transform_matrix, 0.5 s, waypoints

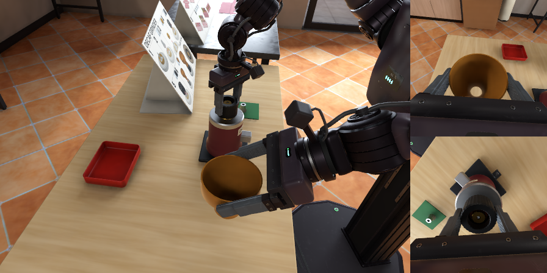R 524 -129 170, 0 0 -100, 82 58 0, 59. L 604 230 283, 79 -25 -56, -29 -96 0, 94. Base. Camera 693 513 641, -12 -74 -67, -99 15 2
right matrix: -0.577 0.817 -0.002 0.524 0.817 0.577 -0.001 -0.129 0.000 -0.003 -1.000 0.170; gripper: 0.059
left matrix: 0.532 -0.294 0.794 0.604 -0.162 -0.956 -0.245 0.230 0.831 0.002 -0.556 0.283; gripper: 0.094
base: 0.000 0.000 0.000

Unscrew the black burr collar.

right matrix: -0.278 0.960 -0.004 0.524 0.960 0.278 -0.002 -0.129 -0.001 -0.005 -1.000 0.170; gripper: 0.074
left matrix: 0.532 -0.294 0.794 0.604 -0.162 -0.956 -0.245 0.229 0.831 0.002 -0.556 0.284; gripper: 0.088
